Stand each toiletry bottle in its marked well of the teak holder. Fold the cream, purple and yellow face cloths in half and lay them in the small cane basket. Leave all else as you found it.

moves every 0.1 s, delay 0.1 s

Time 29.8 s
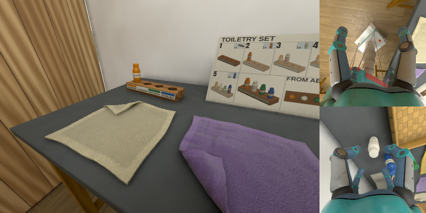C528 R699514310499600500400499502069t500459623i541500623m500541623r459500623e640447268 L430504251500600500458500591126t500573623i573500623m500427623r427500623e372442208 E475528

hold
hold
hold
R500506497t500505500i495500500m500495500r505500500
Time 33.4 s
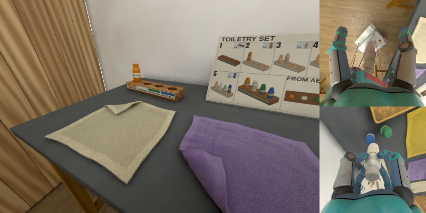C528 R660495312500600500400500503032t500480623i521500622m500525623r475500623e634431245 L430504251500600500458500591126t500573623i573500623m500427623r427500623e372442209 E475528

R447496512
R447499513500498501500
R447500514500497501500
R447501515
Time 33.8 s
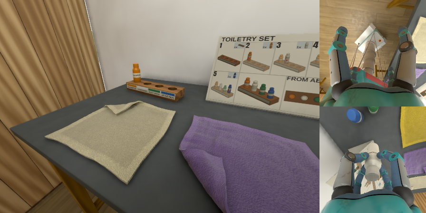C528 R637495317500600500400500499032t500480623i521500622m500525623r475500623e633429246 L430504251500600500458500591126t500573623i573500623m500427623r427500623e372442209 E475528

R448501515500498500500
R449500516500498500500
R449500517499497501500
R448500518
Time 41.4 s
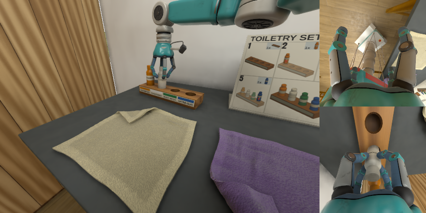C528 R505528377500600500401500487032t500479623i522500623m500525623r475500623e558477327 L430505251500600500458500591126t500573623i573500623m500427623r427500623e372442209 E475528

Rt500498500i502500500m500502500r498500500
Rt500497500i503500500m500503500r497500500
Rt500496500i504500500m500504500r496500500
Rt500493500i507500500m500505500r495500500
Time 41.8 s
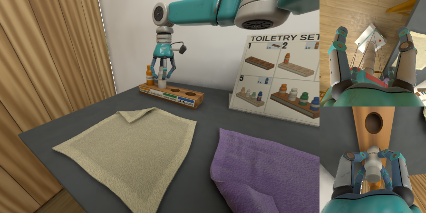C528 R505529377500600500401500487039t500476623i525500623m500529623r472500623e558478327 L430505251500600500458500591126t500573623i573500623m500427623r427500623e372442208 E475528

Ri507500500m500503500r498500500
Ri504500500m500500499
R500497499t500495500i505500500m500502500r497500500
Rt500488500i511500500m500510500r489500500
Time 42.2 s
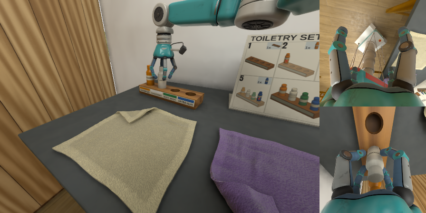C528 R505528377500600500401500487048t500470623i531500623m500531623r470500623e558478327 L430505251500600500458500591126t500573623i573500623m500427623r427500623e372442208 E475528

R501494499
R503486498
R505476496
R511465492500502500500e518482502
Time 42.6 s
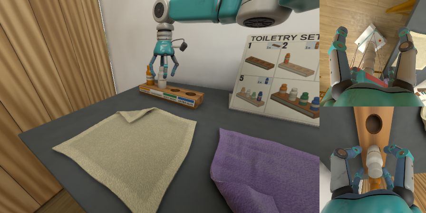C528 R505525377500600500401500487067t500459623i540500623m500540623r460500623e559476327 L430505251500600500458500591126t500573623i573500623m500427623r427500623e372442208 E475528

R519460487500503500500
R530467480500506500500
R538478475500508500500
R543487472500509500500
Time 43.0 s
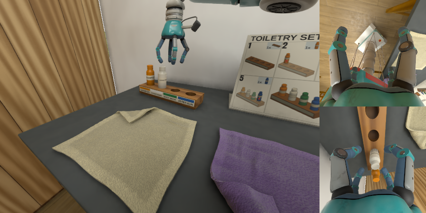C528 R518510369500600501400500495068t500459623i541500623m500541623r459500623e577469328 L430505251500600500458500591126t500573623i573500623m500427623r427500623e372442208 E475528

R544491470500509500500
R544493470499509500500
R544493470499509500500
R544494470500509499500e546489478
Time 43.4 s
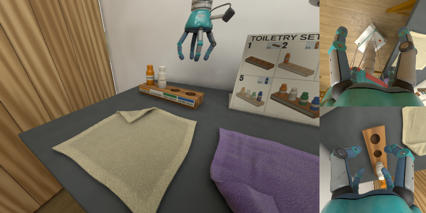C528 R537508356499600500400499510068t500459623i541500623m500541623r459500623e600468321 L430505251500600500458500591126t500573623i573500623m500427623r427500623e372442208 E475528

R543494470500509499500e547486473
R543493470499509500500
R544493470499509500500
R544493471500508500500
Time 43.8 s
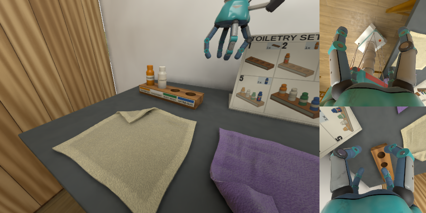C528 R556506343500600500403500523069t500459623i541500623m500541623r459500623e620461308 L430505251500600500458500591126t500573623i573500623m500427623r427500623e372442208 E475528

R543493471500508500500
R543494470500509499500
R544494470500509499500
R544493471500509500500
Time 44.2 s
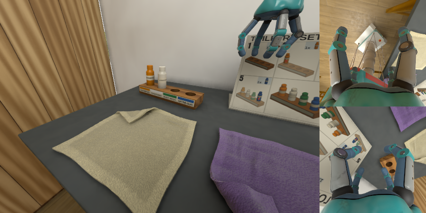C528 R575504331500600500407500536069t500459623i541500623m500541623r459500623e633448286 L430505251500600500458500591126t500573623i573500623m500427623r427500623e371442208 E475528

R544493471500509500500
R542493472500508500500e504468441
R539494475500508499500
R530495481500506499500
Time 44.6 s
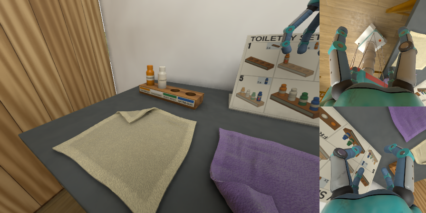C528 R593502319500600501412500548069t500459623i541500623m500541623r459500623e636434261 L430505251500600500458500591126t500573623i573500623m500427623r427500623e371442209 E475528

R521497486500504500500
R510498494
R503498498
hold
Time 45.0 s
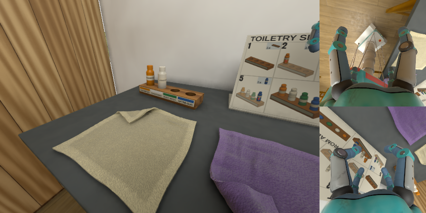C528 R599501315499600500414499551069t500459623i541500623m500541623r459500623e635431254 L430505251500600500458500591126t500573623i573500623m500427623r427500623e371442209 E475528

hold
hold
hold
hold
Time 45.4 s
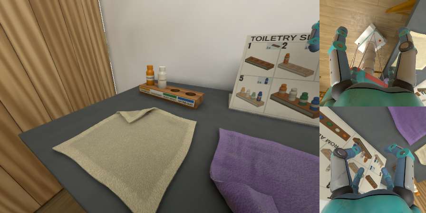C528 R599501315500600500414499551069t500459623i541500623m500541623r459500623e635431254 L430505251500600500458500591126t500573623i573500623m500427623r427500623e371442209 E475528

R500500501
hold
R501499500
hold
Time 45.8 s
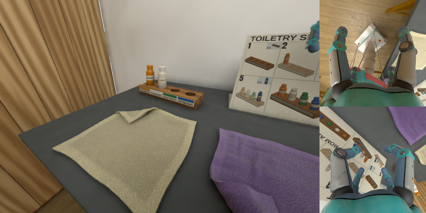C528 R599501315500600500414500551069t500459623i541500623m500541623r459500623e635431254 L430505251500600500458500591126t500573623i573500623m500427623r427500623e371442209 E475528

hold
B501500495
B502500482
B503500463
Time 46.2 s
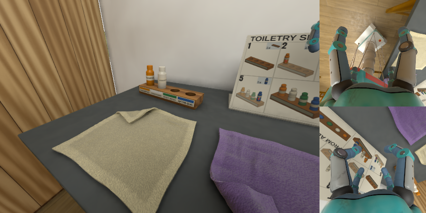C528 R599501315500600500414500551069t500459623i541500623m500541623r459500623e635431254 L430505251500600500458500591126t500573623i573500623m500427623r427500623e372442208 E475528

R501499498 B505499448
R501499499 L501499501 B506498439
B507497434
B507496436
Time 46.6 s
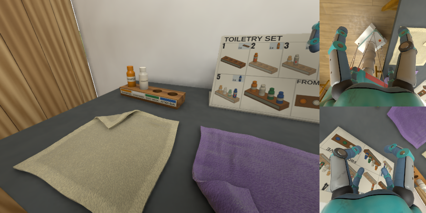C528 R599501315500600500414500551069t500459623i541500623m500541623r459500623e635431254 L430505251500600500458500591126t500573623i573500623m500427623r427500623e372442209 E475528

B506494446
B505493460
B503492476
B501491493
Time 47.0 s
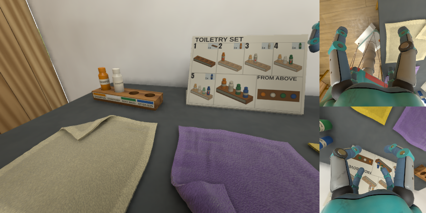C528 R599501315500600500414499551069t500459623i541500623m500541623r459500623e635431255 L430505251500600500458500591126t500573623i573500623m500427623r427500623e372442207 E475528

R499499500 L499499498
hold
hold
hold
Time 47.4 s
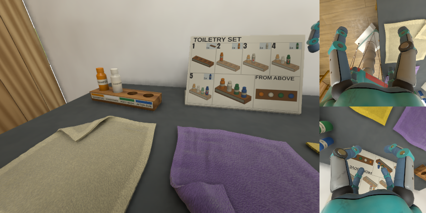C528 R599501315500600500414499551069t500459623i541500623m500541623r459500623e635431254 L430505251500600500458500591126t500573623i573500623m500427623r427500623e371442209 E475528

hold
R511501499500502500500 B500500500
R524504500500504500500
R536507500500506500500
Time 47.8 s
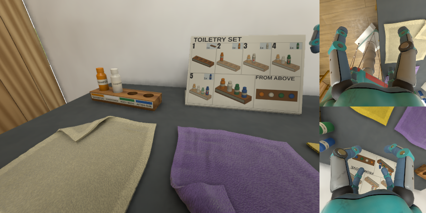C528 R604502316500600500416500553069t500459623i541500623m500541623r459500623e635431252 L430505251500600500458500591126t500573623i573500623m500427623r427500623e372442208 E475528

R545509499500508500500
R550510499500508500500
R552511500500509499500
R553511500501509499500
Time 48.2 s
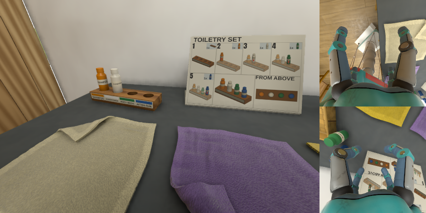C528 R624507316499600500423500564069t500459623i541500623m500541623r459500623e634430247 L430505251500600500458500591126t500573623i573500623m500427623r427500623e371442208 E475528

R552510499501509500500
R550509499500508500500
R546509500500508499500
R535507500500506499500
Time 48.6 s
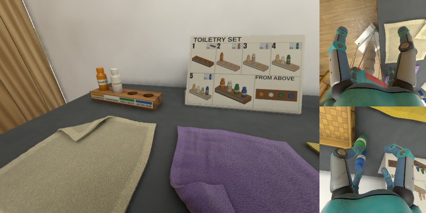C528 R644512315499600500430499572069t500459623i541500623m500541623r459500623e635431248 L430505251500600500458500591126t500573623i573500623m500427623r427500623e371442209 E475528

R523504500500504500500
R512502500500502500500
hold
R501499500
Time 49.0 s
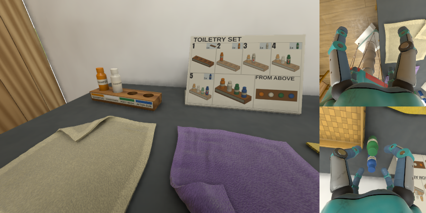C528 R652514315500600500434500575069t500459623i541500623m500541623r459500623e636433250 L430505251500600500458500591126t500573623i573500623m500427623r427500623e371442208 E475528

hold
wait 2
R500506496t500505500i495500500m500495500r505500500
R500514494
R500520494i495500500m500495500r505500500
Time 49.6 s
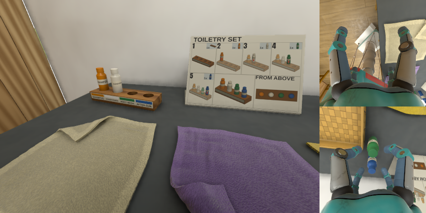C528 R652517314500600500434500575063t500462623i538500623m500538623r462500623e636433250 L430505251500600500458500591126t500573623i573500623m500427623r427500623e371442208 E475528

R500523496t500505500i495500500m500495500r505500500
R500525498t500505500i495500500m500495500r505500500
R501524500i495500500m500495500r505500500
R501520500t500505500i495500500m500495500r505500500
